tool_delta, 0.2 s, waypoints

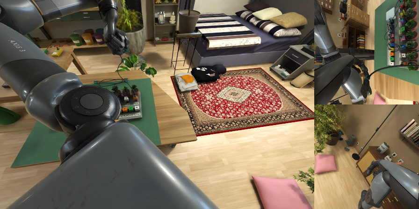R 480 324 -55, -1 100 -1, 58 0 -82, 28, tips 17 16 108, 27 77 109, 6 44 75, -13 40 67. L -139 244 469, 58 81 -3, 40 -25 88, 0, tips 17 -34 107, 25 -56 109, 6 -45 63, -14 -43 56. Base. Head 43 54. Camera 622, 0 81 58, 100 0 0

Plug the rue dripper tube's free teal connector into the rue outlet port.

R500500500500500500501t500500500i500500500m500500500r500500500 L501500502500501500501t502493498i500508495m500500500r500500500 B500500500
